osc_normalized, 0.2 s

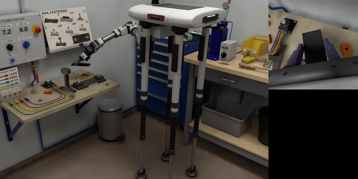R 757 271 157, 59 39 -71, 55 -84 0, 53. Base. Camera -1084 1505 880, 63 -66 -41, -72 -69 0

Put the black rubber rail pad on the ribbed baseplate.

[-0.100, 0.014, 0.079, -0.002, -0.003, 0.224, 0.22, 0.000, 0.000, 0.000]
